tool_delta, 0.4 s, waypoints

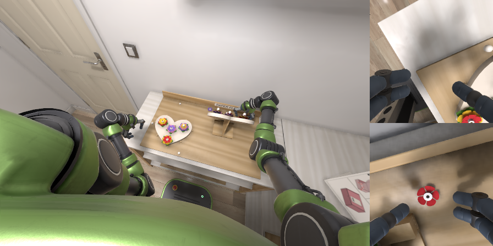R 412 764 506, 0 100 0, 91 0 -42, 57, tips 0 -38 136, 12 36 137, -12 36 137. L -302 699 353, 0 100 0, 72 0 69, 53, tips 0 36 133, 12 -34 134, -12 -35 135. Base. Camera 811, 0 86 51, 100 0 0

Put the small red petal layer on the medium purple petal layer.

R500496505500500501490t500506494i500495496m500495494 L500500500500500500501t500500500i500500500m500500500 B500500500
